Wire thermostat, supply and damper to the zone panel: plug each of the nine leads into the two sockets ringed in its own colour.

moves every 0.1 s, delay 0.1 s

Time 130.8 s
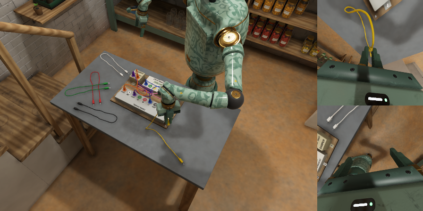C555 R470754580480598494467499594110e504695652 L515760406503599490598499517011e585707401

L483507568532519500500
L484511561531518498500
L487522551530518496500
L491532540527516495500
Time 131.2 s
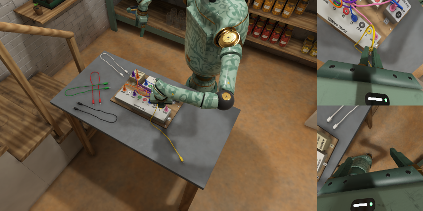C555 R470754580480598494467499594110e503695652 L508763434506594533599497490011e576714404

L495533522517510497500
L499527508
L506515503
L510505503
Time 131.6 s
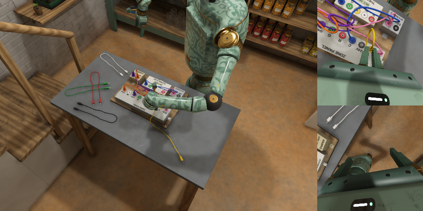C555 R469754580480598494467499594110e503695652 L505777445517582555597498474011e568724410

L507500501
hold
hold
L500504500
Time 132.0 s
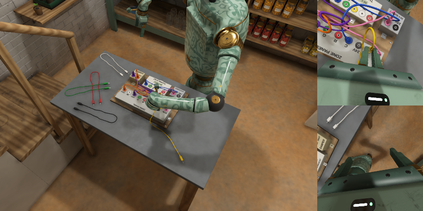C555 R469754580480598494467500594110e504695652 L507777446516583554597498474011e570724409

L500509500501500500500
L500509500
L500506500
L500506500
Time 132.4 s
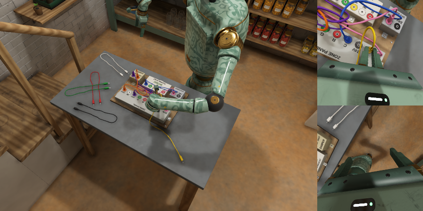C555 R469754580480598494467500594110e504695652 L507780446516582555597498474011e570726410

L500508500
L500513500
L501517500
L501514500
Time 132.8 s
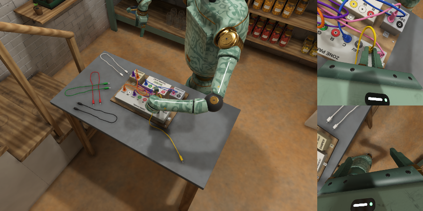C555 R470754580480598494467500594110e504695652 L507783446516582555597498474011e569727411

L501510500
L501505500
L501500500
L501499500
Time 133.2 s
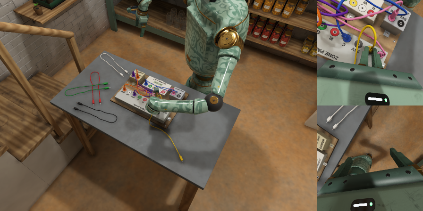C555 R470754580480598493467500594110e504695652 L507784446516581556597499474011e569728411

hold
L500498500
hold
L500498500500500500510
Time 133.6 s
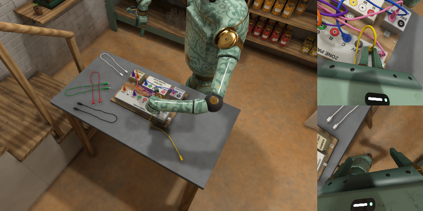C555 R469754580480598494467500594110e504695652 L507784446516582555597499474011e570728411

L500498500500500500509
L501499500
hold
L500498499
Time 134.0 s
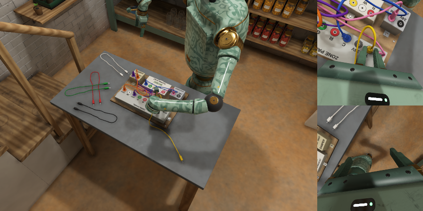C555 R469754580480598494467500594110e504695652 L507784446516582555597498474020e570728411

L498487494
L497474487498500500500
L498462476491497502500
L501456466482493505500
